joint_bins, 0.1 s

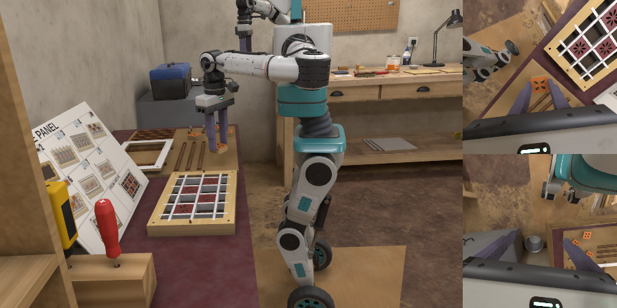R joints 135 54 -100 124 -54 98 -110, 310 -208 281, 0 0 -100, 0 100 0, 128. L joints 104 104 -102 127 91 -92 -2, 283 436 94, 2 -5 -100, 43 90 -4, 43. Torso joints 386. Base. Camera -19 1447 450, 23 -91 -35, -97 -23 -5

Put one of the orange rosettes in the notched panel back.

128 128 128 128 128 128 128 255 128 131 133 113 132 125 121 67 128 128 128 128
